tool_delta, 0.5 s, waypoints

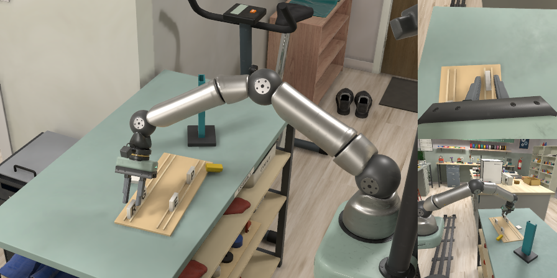R -208 1134 1441, -14 87 -48, -96 0 28, 28. Base. Camera 1192, 1 54 84, 100 -1 0

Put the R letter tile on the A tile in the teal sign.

R494500510500500500500 B500500500
